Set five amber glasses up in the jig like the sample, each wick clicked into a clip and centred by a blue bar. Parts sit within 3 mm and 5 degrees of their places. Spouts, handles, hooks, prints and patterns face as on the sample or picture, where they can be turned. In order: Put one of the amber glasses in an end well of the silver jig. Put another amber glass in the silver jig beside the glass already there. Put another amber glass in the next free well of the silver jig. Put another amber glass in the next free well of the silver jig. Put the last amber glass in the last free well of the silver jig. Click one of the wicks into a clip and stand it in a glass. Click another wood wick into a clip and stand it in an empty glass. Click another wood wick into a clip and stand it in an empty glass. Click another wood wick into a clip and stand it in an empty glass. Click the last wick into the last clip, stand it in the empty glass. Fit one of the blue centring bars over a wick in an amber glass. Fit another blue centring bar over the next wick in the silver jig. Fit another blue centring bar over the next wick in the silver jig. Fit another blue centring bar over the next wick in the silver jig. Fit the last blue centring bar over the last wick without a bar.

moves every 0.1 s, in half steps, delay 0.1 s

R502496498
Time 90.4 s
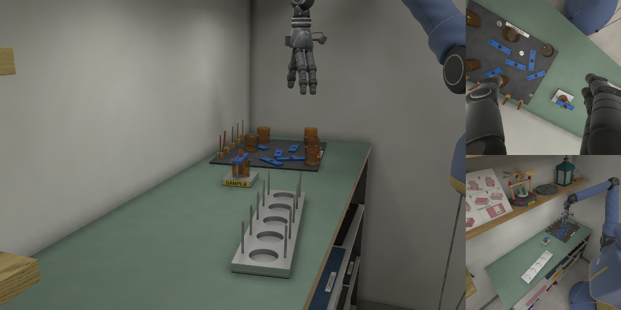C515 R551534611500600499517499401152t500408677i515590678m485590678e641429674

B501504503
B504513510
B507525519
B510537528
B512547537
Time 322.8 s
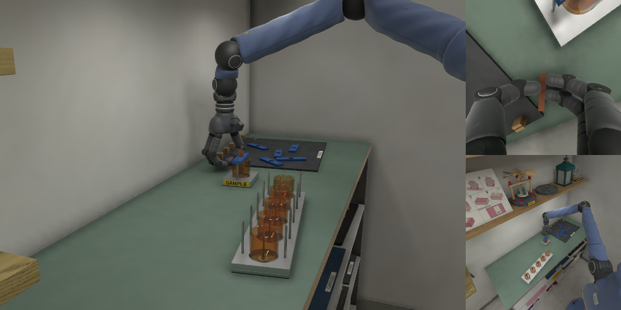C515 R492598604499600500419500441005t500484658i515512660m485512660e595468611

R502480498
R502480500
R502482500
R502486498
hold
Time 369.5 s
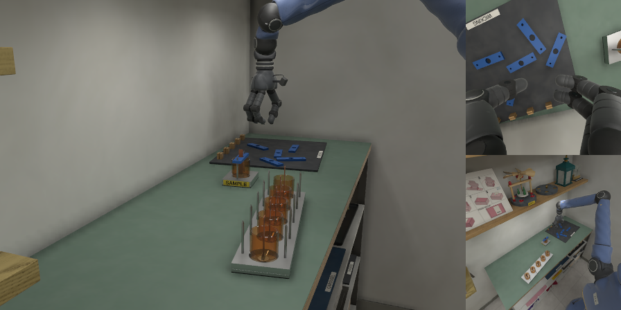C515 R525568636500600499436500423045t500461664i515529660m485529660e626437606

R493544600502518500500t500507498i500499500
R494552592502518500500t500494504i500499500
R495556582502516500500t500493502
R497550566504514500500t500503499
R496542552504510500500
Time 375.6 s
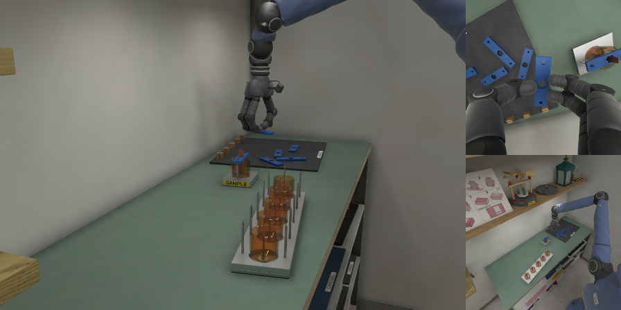C515 R519570604499600501435500424017t500477659i515517660m485517660e624439606

R498496385498490500500
R498498387498490500500
R498498389498490500500
R496498387498490500500
R498496387498490500500e451510489
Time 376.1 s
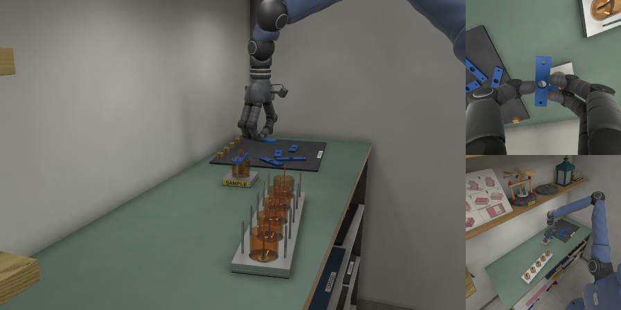C515 R518570573499600501442500419017t500477659i515517660m485517660e616440604

R498496385498490500500e447510484
R498496387498490500500e444512482
R498498387498490500500
R498496387498490500500
R498498387498490500500
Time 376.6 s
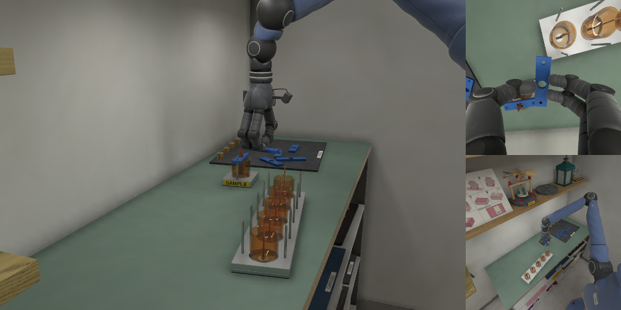C515 R517570543500600501450501414017t500477659i515517660m485517660e602441599

R496498387498490500500e434496457
R498498389498490500500
R498496387498490500500
R498496387498490502500
R498496387498490502500
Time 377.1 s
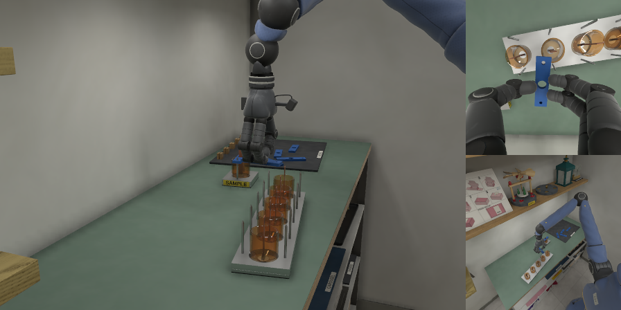C515 R515570512500600501458501409017t500477659i515517660m485517660e584438585

R498496387498490500500
R496496387498490500500
R496496385498490500500e449478414
R496496387496490502500e452486418
R496496385496490502500e443512433
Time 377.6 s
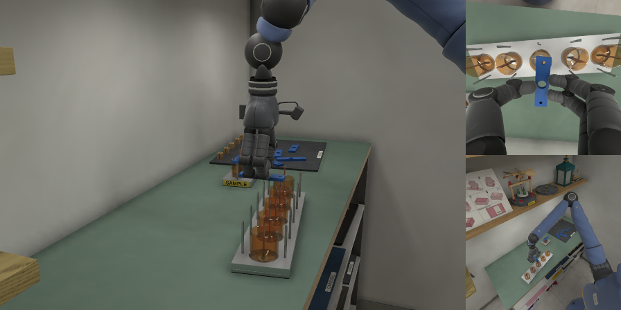C515 R514570482500600502466502406017t500477659i515517660m485517660e569430561

R496496389498490500500e433536447
R495496393498490500500e433542447
R497498399498492500500e439544449
R499502415498492502500e448542458
R501506436498494502500e453548473
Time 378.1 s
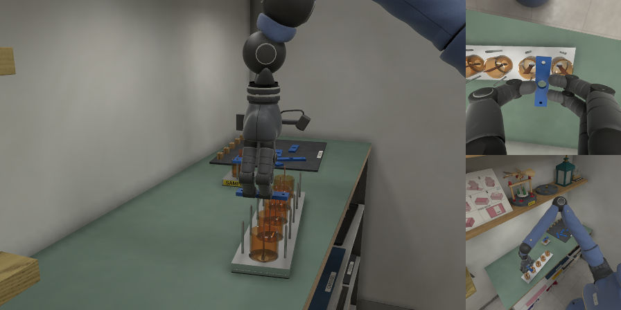C515 R513570453500600501475501403017t500477659i515517660m485517660e553436543

R502510464e467538488
R501514488e482526498
R502508496
hold
hold
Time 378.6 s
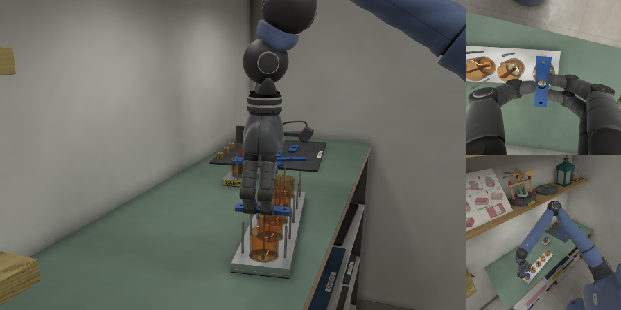C515 R513573444500600500477500403017t500477659i515517660m485517660e546442539

R502498500
hold
hold
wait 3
R504496500
hold
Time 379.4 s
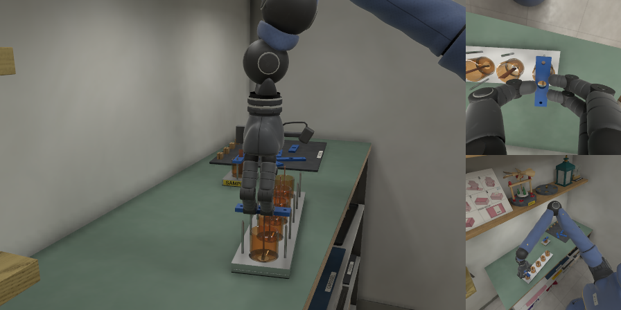C515 R513574444500600500477500403017t500477659i515517660m485517660e546443539

hold
R504498498
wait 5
R502500496500498500500
R503504494
R503508494500498500500t500506497i500497499m500495497
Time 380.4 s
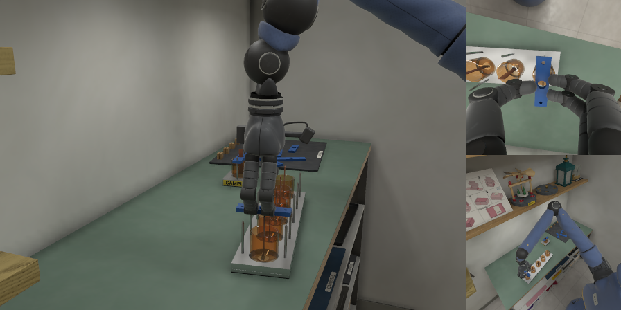C515 R513574443500600500478500402017t500477659i515517660m485517660e546443539

R503508494500498500500
R502506496
R502504498
R504502498
hold
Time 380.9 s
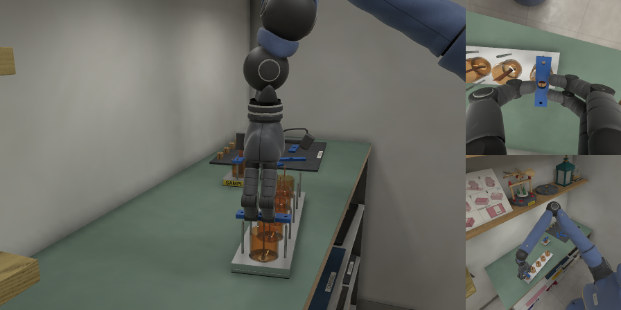C515 R513576442500600500479500402017t500477659i515517660m485517660e545444537

hold
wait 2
R502502500
R502508500
R502512500
R504514500
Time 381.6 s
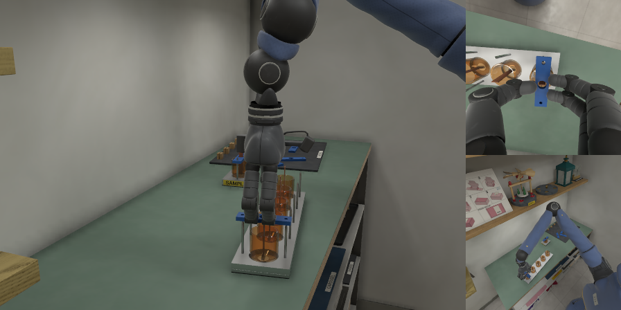C515 R513578443500600500479500402017t500477659i515517660m485517660e544444537

R504514500
R502514498
R502512498
R502508498
hold
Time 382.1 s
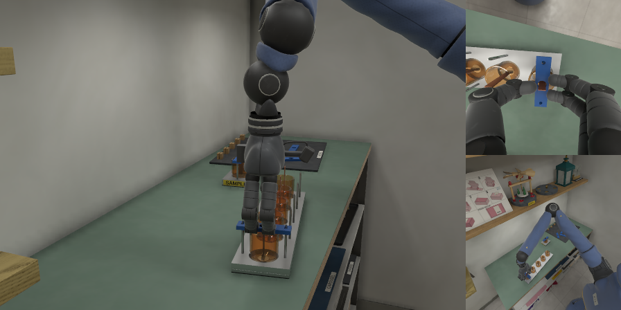C515 R513582443500600500479500402017t500477659i515517660m485517660e543446536

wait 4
Rt500503498i500498499m500498499
Rt500501500i500499500m500499500
Rt500498500i500502500m500502500
Rt500497500i500503500m500503500
Rt500495500i500505500m500505500
Rt500495500i500508500m500508500
Rt500497500
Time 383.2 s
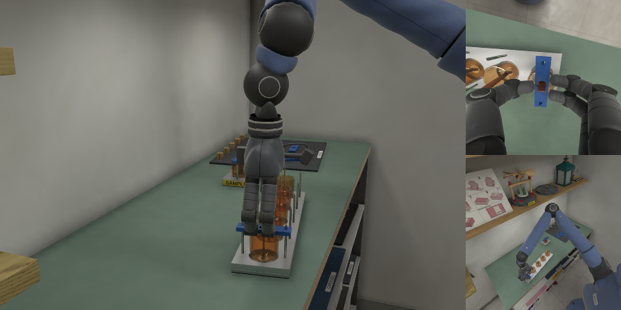C515 R513583442500600500479500402025t500473659i515521660m485521660e542446536

Rt500499500
R502498500
Rt500501500
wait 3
R504486498
R504472500
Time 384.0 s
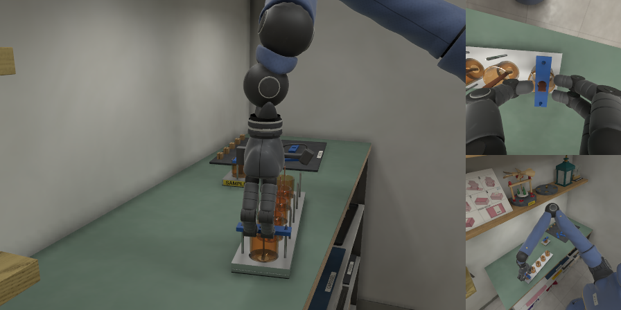C515 R513583443500600500479500402031t500472659i515526660m485526660e542446536

R504450502
R503436512
R507450547500506500500e526496555
R511474584500512500500e529516588
R515492604500512500500e533528602
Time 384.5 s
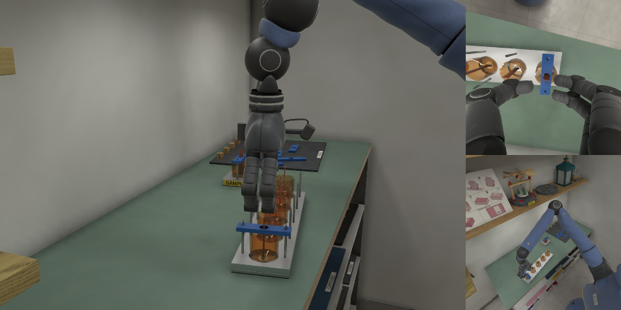C515 R514572447500600500477500403031t500472659i515526660m485526660e548442543

R514496608502512500500e535534602
R515498606502514500500
R515498606502514500500
R515498606502512500500
R514496608502512498500
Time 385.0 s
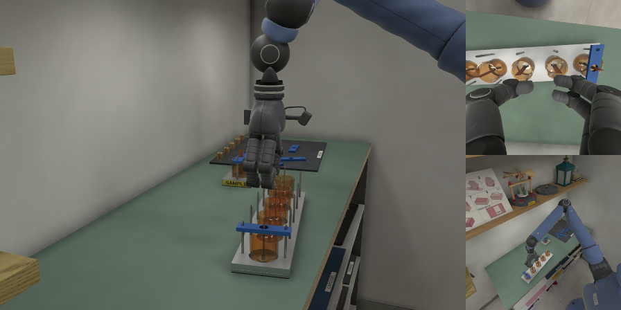C515 R517571476499600499466499406031t500472659i515526660m485526660e559451572

R514496610502514498500
R513498606504514500500e548578592
R511498584504510500500
R509498563504508500500
R508498553504508500500e528530535
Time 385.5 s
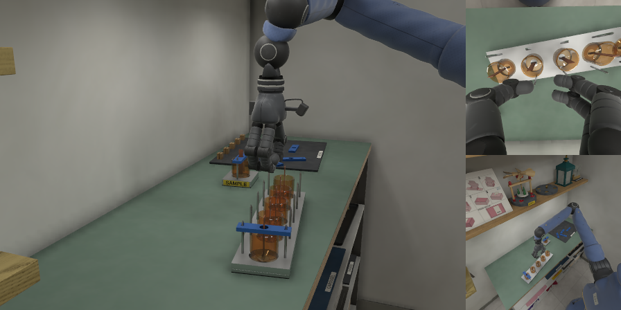C515 R520571503500600498456499410031t500472659i515526660m485526660e573470597

R509498551504506500500e535508530
R509496551502506500500e539500528
R509496551502506500500e539500526
R508496553502506500500e541500527
R508496553502508500500e542494523
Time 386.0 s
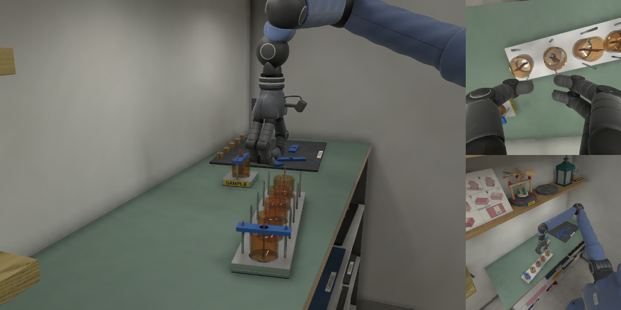C515 R522571517500600499450499413031t500472659i515526660m485526660e583474606

R508496555502508500500e546478519
R510498557502506500500e553460514
R510496559500506500500e558446506
R511496568500510500500e566428499
R511496584500512500500e572436502
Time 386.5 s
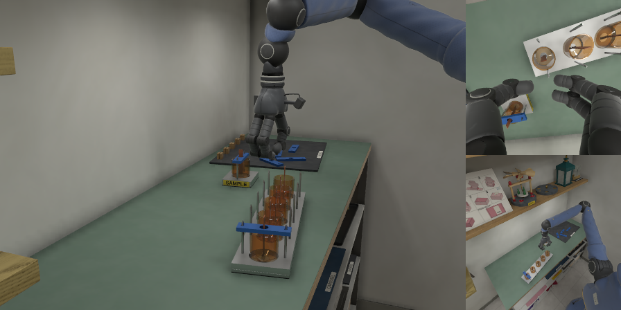C515 R523571533500600500445500416031t500472659i515526660m485526660e597465611

R514496598500512500500e575460512
R515496606500512500500
R515496606502512500500e568468507
R515496604502514500500e562442489
R515496606502514500500e556448488
